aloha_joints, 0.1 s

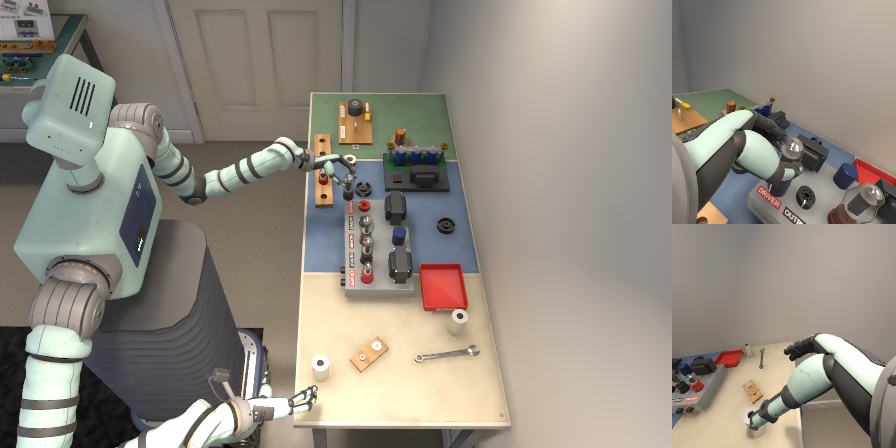R joints -12 61 12 127 83 -47 74, 409 -309 268, 28 77 -57, 94 -34 0, 81, tips 13 -10 103, 18 89 104, 3 90 105. L joints 9 10 13 111 32 -61 82, 535 307 188, 67 -55 -50, -63 -78 1, 26, tips 13 -19 104, 17 -57 105, 3 -58 105. Torso joints 328. Base. Camera 498 -658 1262, 0 60 -80, 100 0 0
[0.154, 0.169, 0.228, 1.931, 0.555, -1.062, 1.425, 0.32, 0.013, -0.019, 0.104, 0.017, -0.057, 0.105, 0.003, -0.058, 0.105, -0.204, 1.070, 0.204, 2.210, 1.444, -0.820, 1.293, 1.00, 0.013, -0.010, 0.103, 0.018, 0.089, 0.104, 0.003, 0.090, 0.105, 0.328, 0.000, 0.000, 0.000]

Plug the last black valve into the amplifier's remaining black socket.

[0.223, 0.042, 0.157, 1.890, 0.179, -1.062, 1.653, 0.13, 0.014, -0.033, 0.101, 0.017, -0.048, 0.102, 0.004, -0.052, 0.103, -0.204, 1.070, 0.203, 2.209, 1.445, -0.819, 1.290, 1.00, 0.013, -0.010, 0.103, 0.018, 0.089, 0.104, 0.003, 0.090, 0.105, 0.328, 0.000, 0.000, 0.000]
